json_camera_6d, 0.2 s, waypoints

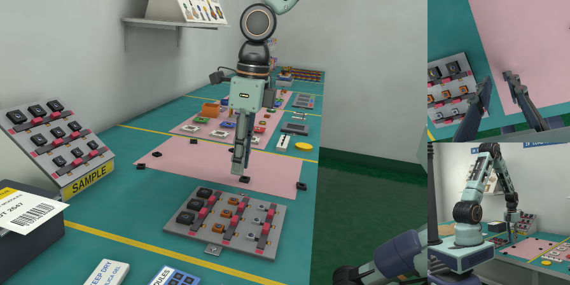R 58 41 706, -9 94 34, 32 -30 90, 32. Base. Camera 330, 8 -94 -34
{"arm": {"position": [0.058, 0.041, 0.706], "rotation": [-0.942, -0.194, 0.274, 0.322, -0.296, 0.899], "gripper": 0.032}, "base": [0.000, 0.000, 0.000]}

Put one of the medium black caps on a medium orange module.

{"arm": {"position": [0.070, 0.046, 0.721], "rotation": [-0.942, -0.191, 0.275, 0.323, -0.299, 0.898], "gripper": 0.032}, "base": [0.000, 0.000, 0.000]}
